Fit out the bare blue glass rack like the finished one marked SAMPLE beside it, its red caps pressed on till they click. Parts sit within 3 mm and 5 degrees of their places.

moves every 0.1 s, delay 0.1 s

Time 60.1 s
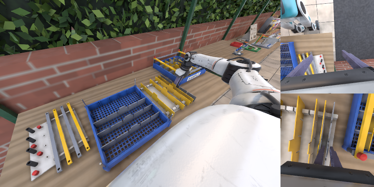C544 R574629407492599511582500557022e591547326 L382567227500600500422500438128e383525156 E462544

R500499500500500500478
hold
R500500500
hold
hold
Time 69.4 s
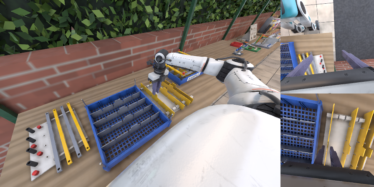C544 R526617372500600500583500556022e587547329 L382567227500600500422500438128e383525156 E462544

hold
R500506501500500499500
R501512501
R500518500
R500521500
R500519500
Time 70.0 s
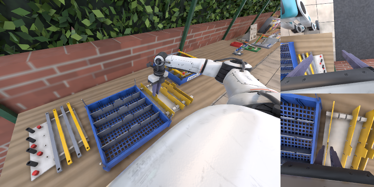C544 R526622372501600500583500556022e587548329 L382567227500600500422500438128e383525156 E462544

R500515500
R500508500
hold
R500500500
R500500500500500500478
hold
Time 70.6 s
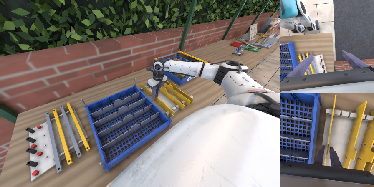C544 R526629372500600500583500556022e586550329 L382567227500600500422500438128e383525156 E462544

hold
hold
hold
hold
R500490500
R500479500
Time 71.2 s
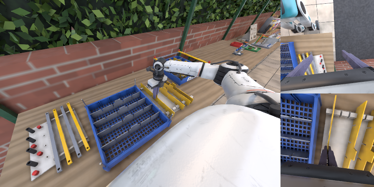C544 R526629372500600500583500556003e586550329 L382567227500600500422500438128e383525156 E462544

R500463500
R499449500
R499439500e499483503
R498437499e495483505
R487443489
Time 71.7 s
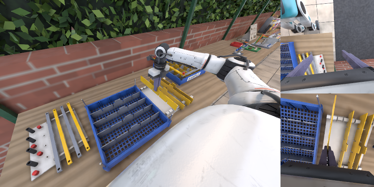C544 R526607372500600500582500557003e587545329 L382567227500600500422500438128e383525156 E462544

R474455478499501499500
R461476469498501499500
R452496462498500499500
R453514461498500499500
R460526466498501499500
